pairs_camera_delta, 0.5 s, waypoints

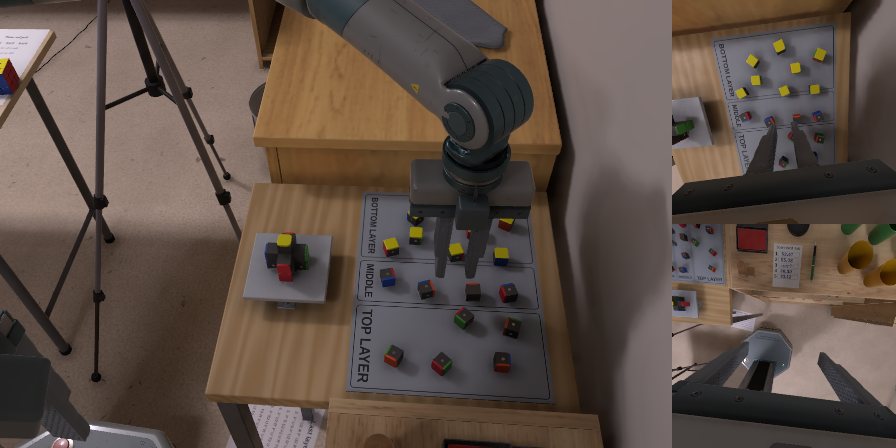R -191 187 386, 5 64 77, -17 76 -62, 128. L 151 52 818, 3 64 77, 100 2 -6, 26. Base. Camera 1603, -5 -64 -77

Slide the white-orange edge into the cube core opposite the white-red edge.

R: position x=-1 y=+0 z=+0 rotation rx=+0.1 ry=+0.0 rz=+0.0 | L: position x=+30 y=+12 z=+18 rotation rx=+0.4 ry=+0.6 rz=-1.0 | base forward=+0 left=+0 turn_left=+0.0
